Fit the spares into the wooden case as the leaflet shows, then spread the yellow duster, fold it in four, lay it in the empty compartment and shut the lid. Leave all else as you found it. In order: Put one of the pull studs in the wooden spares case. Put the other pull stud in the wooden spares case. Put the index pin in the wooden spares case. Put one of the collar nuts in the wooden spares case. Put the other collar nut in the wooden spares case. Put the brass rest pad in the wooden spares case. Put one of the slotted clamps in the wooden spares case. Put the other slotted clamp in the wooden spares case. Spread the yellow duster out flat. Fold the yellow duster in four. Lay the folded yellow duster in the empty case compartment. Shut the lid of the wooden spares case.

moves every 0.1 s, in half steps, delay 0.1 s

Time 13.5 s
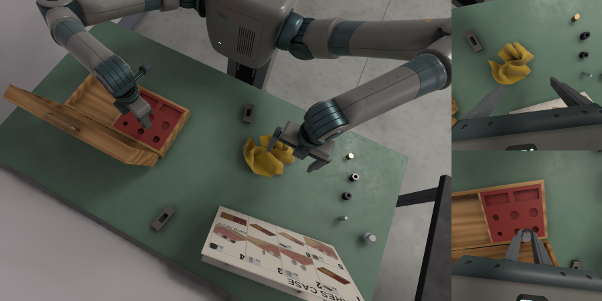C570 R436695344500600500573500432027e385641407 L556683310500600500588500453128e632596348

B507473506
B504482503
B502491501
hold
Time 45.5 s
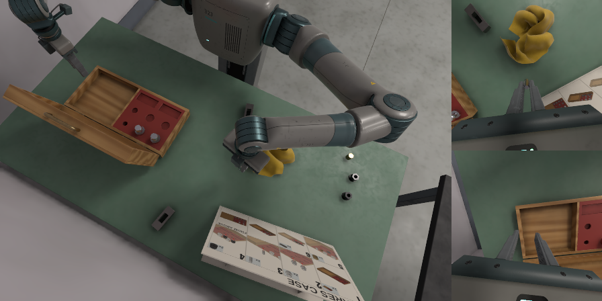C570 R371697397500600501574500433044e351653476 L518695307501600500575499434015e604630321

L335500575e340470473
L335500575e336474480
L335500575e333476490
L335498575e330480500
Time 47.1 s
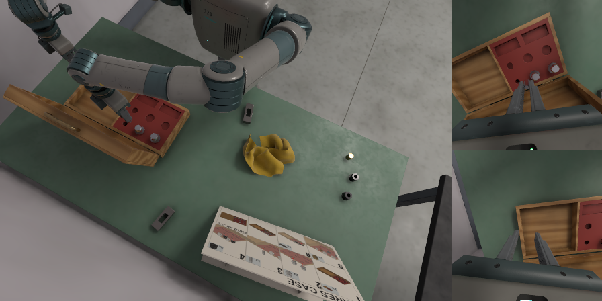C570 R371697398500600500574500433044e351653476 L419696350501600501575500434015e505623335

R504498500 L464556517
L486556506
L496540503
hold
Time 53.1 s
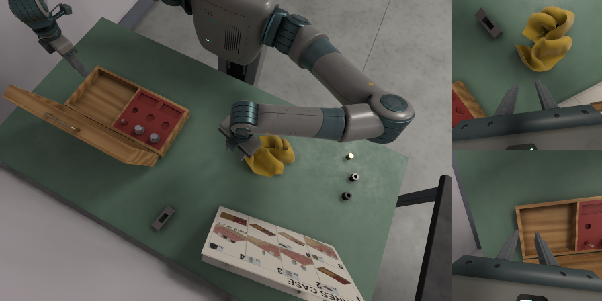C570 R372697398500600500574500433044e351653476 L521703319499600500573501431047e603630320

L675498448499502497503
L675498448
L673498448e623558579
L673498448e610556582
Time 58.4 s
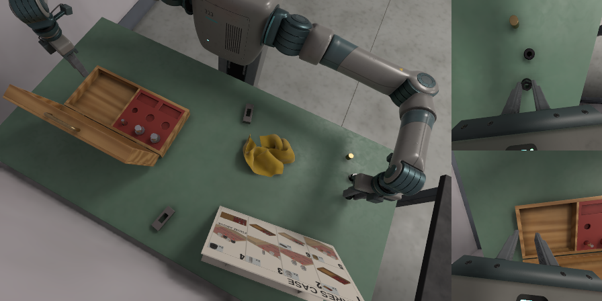C570 R372697397500600501574500433044e351653476 L623716287500600500596500473027e659662363

L394408541501512498500
L362444555501512498500
L343470564500512500500
L334488568502512501500
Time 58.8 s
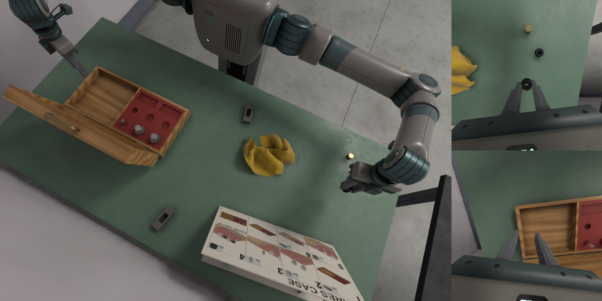C570 R372697397500600501574500433044e351653476 L610701291501600499595499467027e656659358

L332496569502512501500e454464441
L329498570502512501500e446454435
L327498569501512503500e433452426
L328498571501512503500e422448422
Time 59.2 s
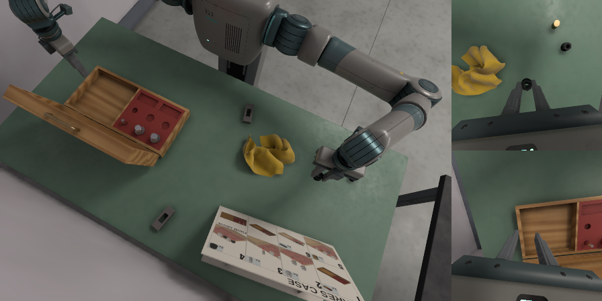C570 R372697397500600501574500433044e351653476 L585699301502600499592498461027e650654350

L329500570503512504500
L329500570503512504500
L327500569502512501500
L327500569502512501500
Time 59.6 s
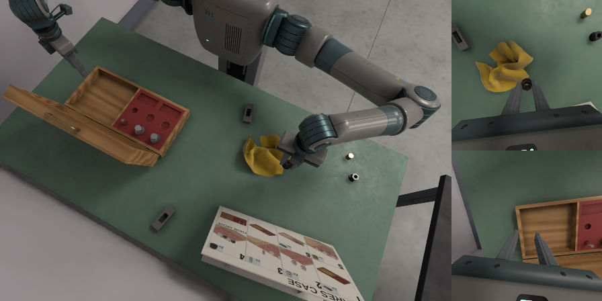C570 R372697397500600501574500433044e351653476 L558699311501600499590499456027e637646338

L327500569502514501500e351444414
L327500569501514503500e342446422
L326500570501514503500e333446431
L328500571501512503500
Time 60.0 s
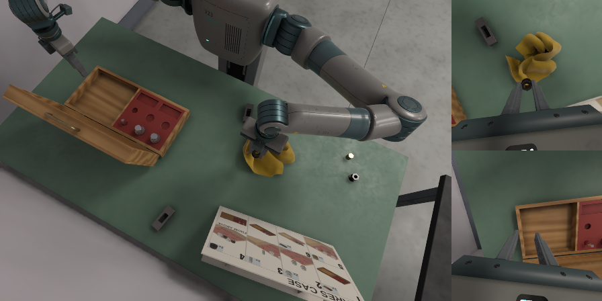C570 R372697397500600501574500433044e351653476 L532699320502600499586498449027e616637324

L327500569501512503500
L327500569501512503500
L327500569501512503500
L327500569501512503500e308476486
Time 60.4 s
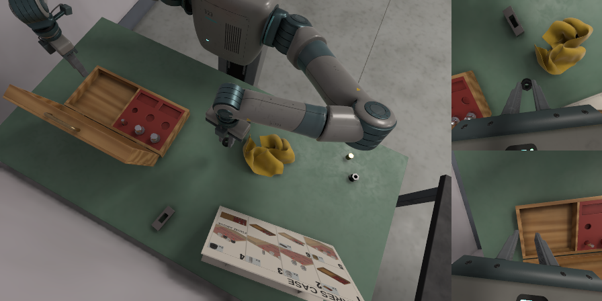C570 R371697397500600501574500433044e351653476 L503699331501600499582498443027e581630314

L327500569501512503500e310480498
L327500569501512503500e313484511
L330502568501512503500e316492522
L339504564501512503500e327498530
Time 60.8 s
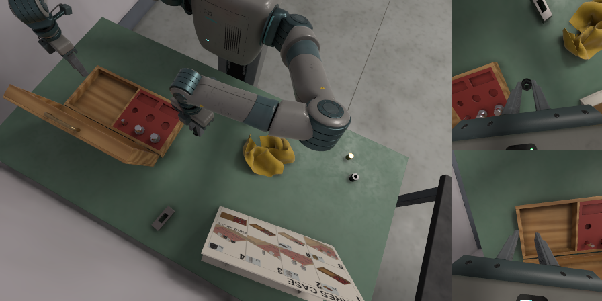C570 R371697398500600500574500433044e351653476 L476699341501600500578499438027e552626315

L353510558499510502500
L385528545
L419546532
L457560518501502503500
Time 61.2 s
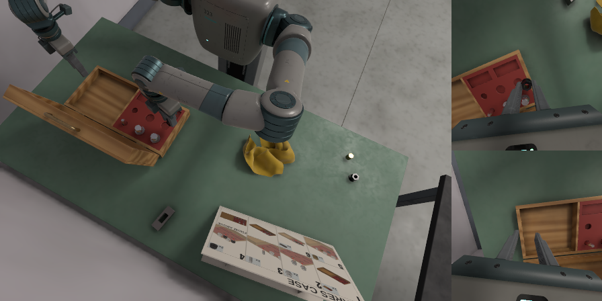C570 R371697398500600500574500433044e351653476 L456700349502600500575499434027e535626319

L480560508
L494542503
L499524502
L502508501499500502500
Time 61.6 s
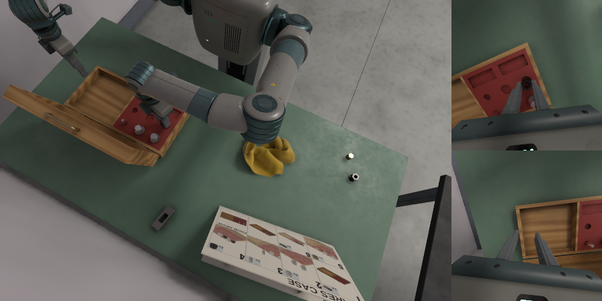C570 R372697397500600500574500433044e351653476 L451710351501600500575500434027e528632319

L502502501
hold
hold
hold
hold
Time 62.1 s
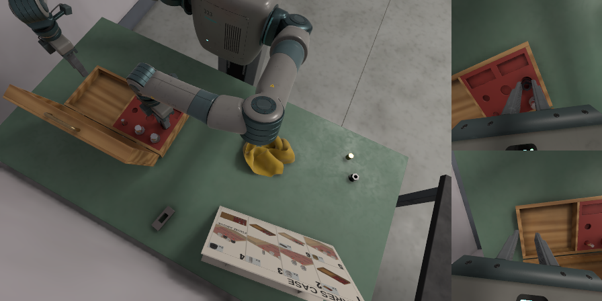C570 R371697398500600500574500433044e351653476 L450711351500600500575500434027e528633319

hold
L504498500
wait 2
L506500501
L505504503
L505508503
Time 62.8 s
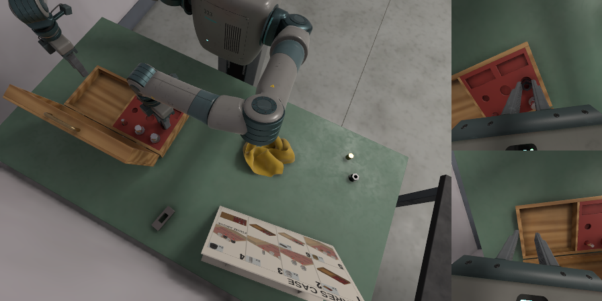C570 R371697398500600500574500433044e351653476 L451711351500600500575500434027e529633319

L504512502
L504512502
L504512502
L504512502
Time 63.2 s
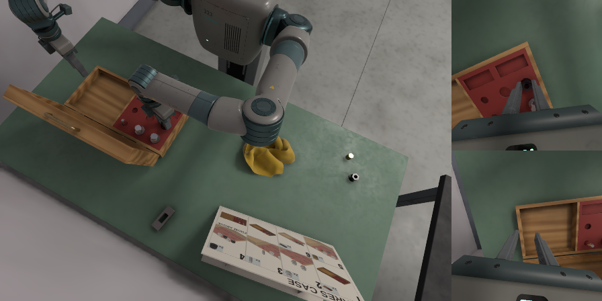C570 R371697398500600500574500433044e351653476 L451713351500600500575500434027e528634318

L504512502
L504514502
hold
hold
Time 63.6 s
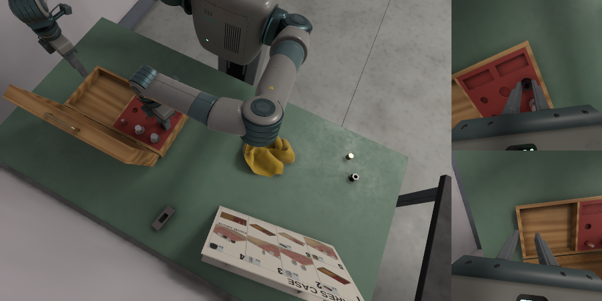C570 R371697398500600500574500433044e351653476 L451714351500600499575500434027e528635318

hold
hold
L504498502500500500500
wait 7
L504498502500500500515
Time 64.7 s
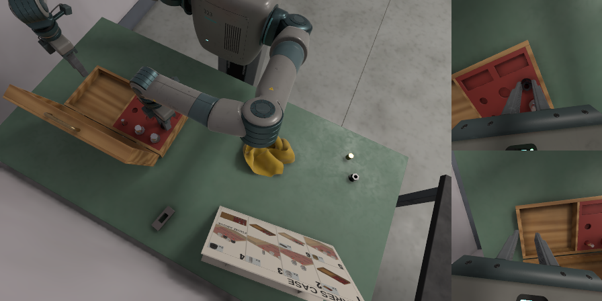C570 R371697398500600500574500433044e351653476 L451715351499600500575500434027e528635318

hold
L502498501
hold
L503494499
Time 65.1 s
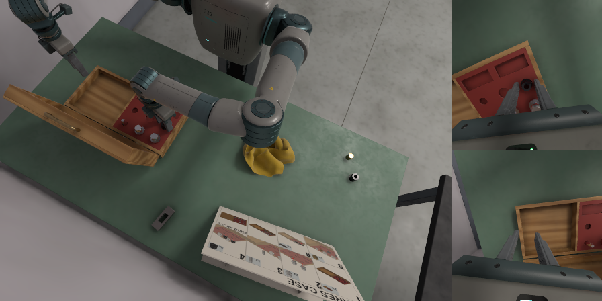C570 R372697398500600500574500433044e351653476 L451715351499600500575500434042e529635318

L509474500501500498500
L524452497
L558436488
L595434478500500500503
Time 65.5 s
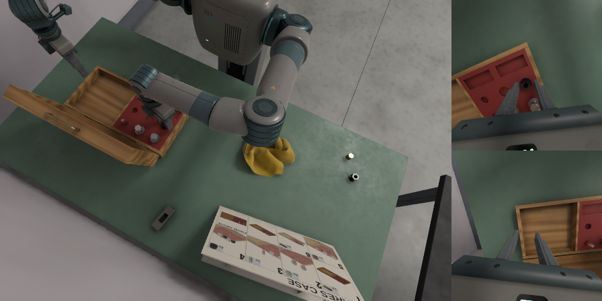C570 R371697398500600500574500433044e351653476 L453709351500600500575500434042e531632318

L631452468
L652470461500498500500e650486474
L665488459e663496479
L669496459
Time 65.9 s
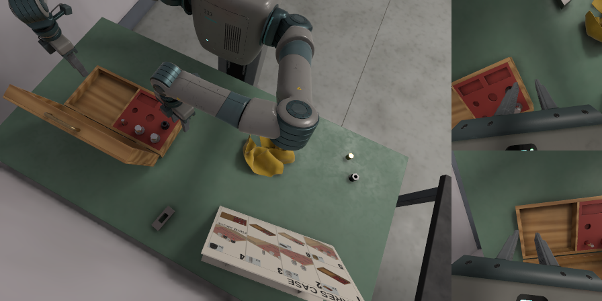C570 R372697398500600500574500433044e351653476 L471704346499600500575500434045e547630315

L674498459501498498500
L674498459501498498503
L674498459501496498500
L674498459e686528529
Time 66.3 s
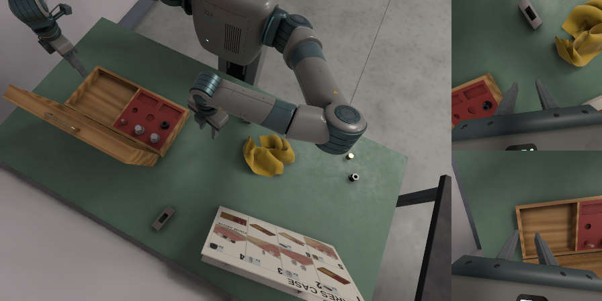C570 R371697398500600500574500433044e351653476 L500703339499600500576501435048e581632314

L674498459e686532543
L672500458e681534556
L672500458499498497500
L672500458501496498503
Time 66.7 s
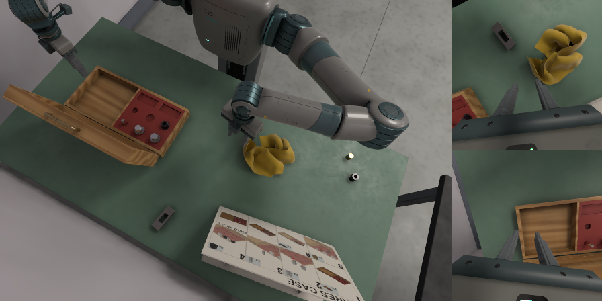C570 R372697398500600500574500433044e351653476 L523703333499600500577500436048e603636319

L674500459
L672498458
L672498458499498497500
L672498458499498497500
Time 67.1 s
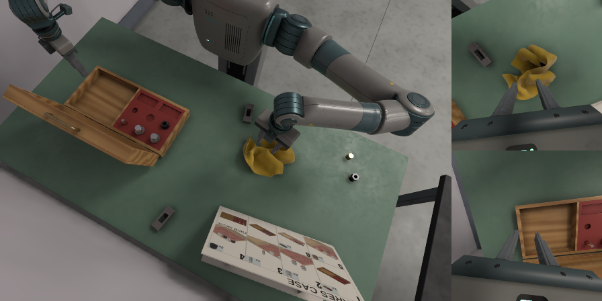C570 R372697398500600500574500433044e351653476 L552703325499600500578501437051e636647336

L672498458
L673498456499496497503
L673498456
L673498456499496497504
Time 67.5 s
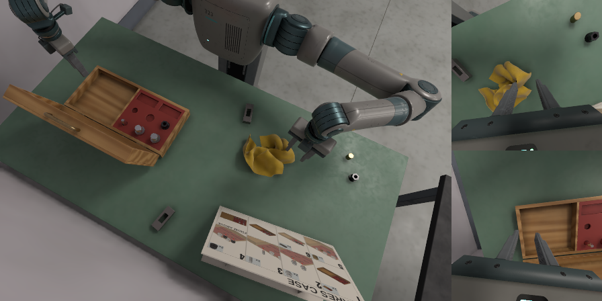C570 R372697397500600500574500433044e351653476 L574703320499600500578501438051e649654349

L674498459
L674498459499498497505e547542586
L674498459e536540573
L672500458500498496500e527536560
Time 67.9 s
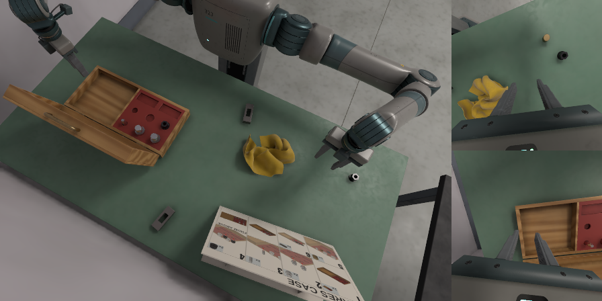C570 R372697397500600500574500433044e351653476 L600702313499600500579501439056e660662365

L662500460e523530551
L649500464499496497500e516520538
L622500472e508514523
L590498480499498497503
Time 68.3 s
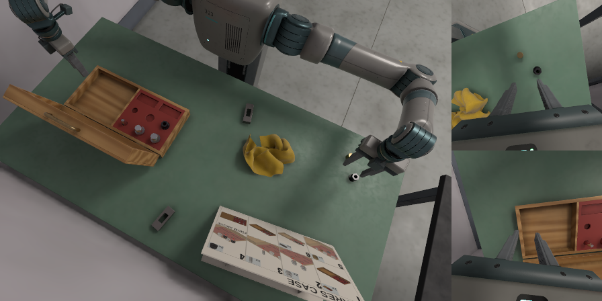C570 R372697397500600500574500433044e351653476 L624702307500600500580500440056e664667374

L556498489
hold
L513498498
hold
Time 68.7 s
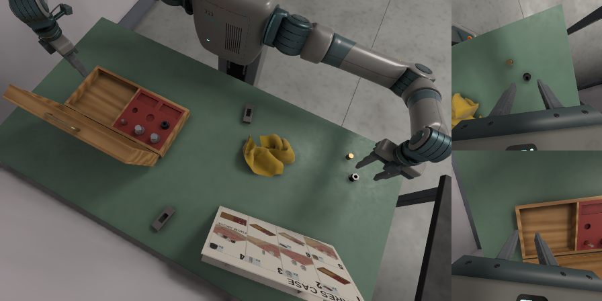C570 R372697397500600500574500433044e351653476 L633703305500600500580500440059e665668376

hold
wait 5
L498498504
L496498503
hold
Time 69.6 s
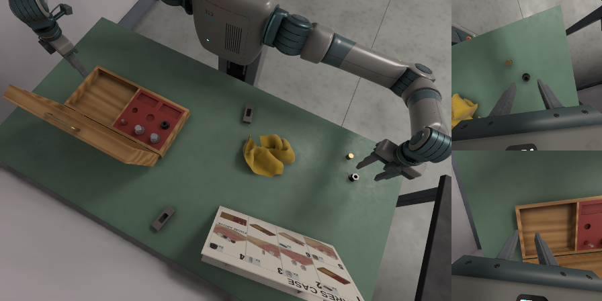C570 R372697397500600500574500433044e351653476 L634703305501600500580499440059e665668376

hold
hold
L499500502500496500493
L499518502499482502500
L497540501499466502491
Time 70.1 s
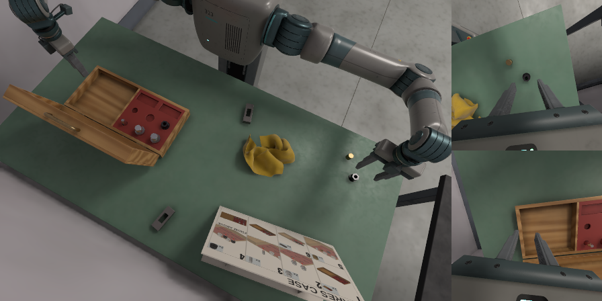C570 R372697397500600500574500433044e351653476 L633703305501600500580499440057e665668376

L497560501499458502500
L497568501499460502500
L497570501499472502500
L499568502
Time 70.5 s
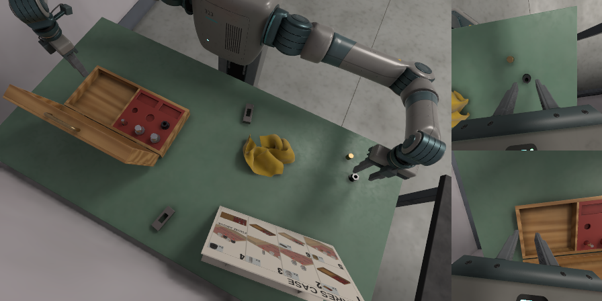C570 R372697397500600500574500433044e351653476 L633710304500600500590500456048e666669378

L499562502e504510514
L501552503e503510511
L499534502e502506505
L499518502500500500500e501504503
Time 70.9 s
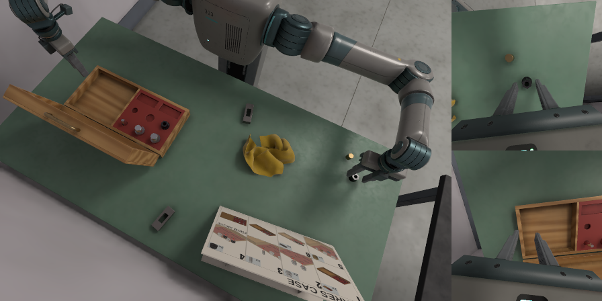C570 R372697397500600500574500433044e351653476 L633721304500600500593500462048e666670381

hold
hold
L501498503
hold
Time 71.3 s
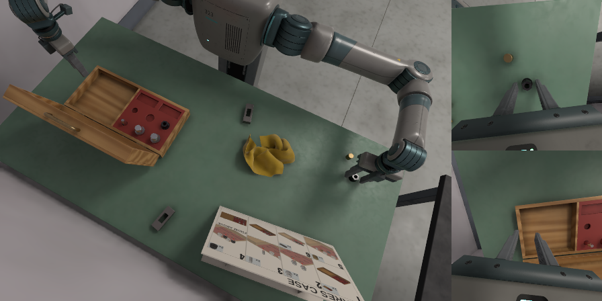C570 R372697397500600500574500433044e351653476 L633723304500600500593500462048e666671381

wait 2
L499496502500500500460
L499496502500498500460
L500498500500498500464
L500498500
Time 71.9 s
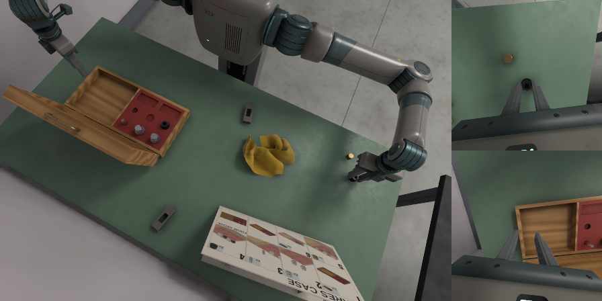C570 R372697397500600500574500433044e351653476 L633723304500600500593500463027e666671381

hold
L499492502
L499472502
L498442504
L491402504498504499500
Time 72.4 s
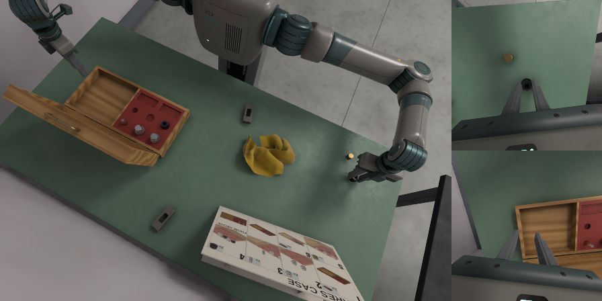C570 R372697397500600501574500433044e351653476 L633722304500600500593500463027e666670381

L477376508500506500500
L440382520500508500500
L399406532501508498500
L365442541501508498500
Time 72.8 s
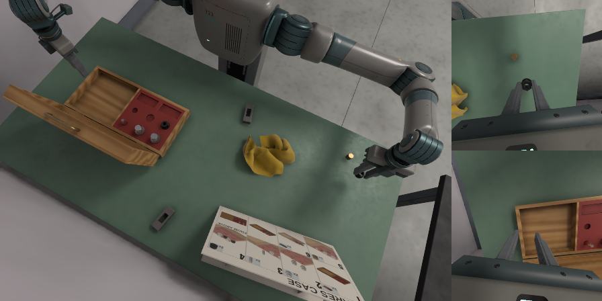C570 R372697397500600501574500433044e351653476 L630706305499600499592500461027e665668377

L343468548501508498500
L334486552502508501500
L329496552501508503500
L329498553503508504500
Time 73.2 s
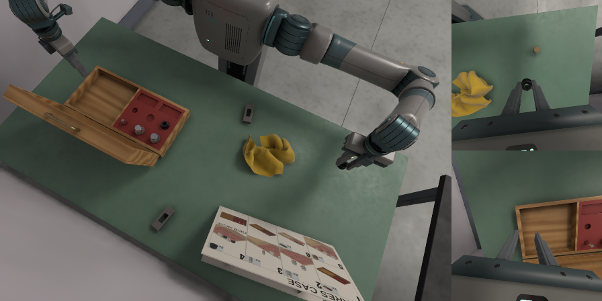C570 R372697397500600501574500433044e351653476 L605699312501600499590498457027e660662366

Re503500499 L329500553503508504500e441450407
L327500552504508502500
L327500552501508503500
L327498552501508503500
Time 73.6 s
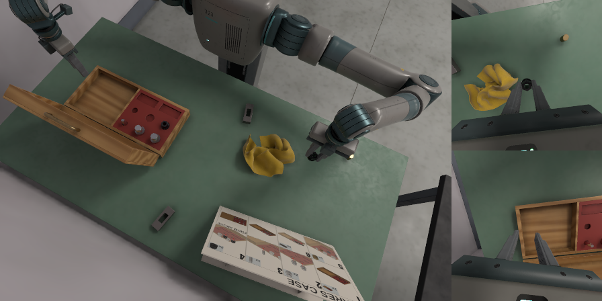C570 R372697397500600501574500433044e351653476 L582699318501600500588499453027e654656355

L328500555501508503500
L329500553501508503500e369430389
L329500553502508501500e354432390
L327500552501508503500e341432399
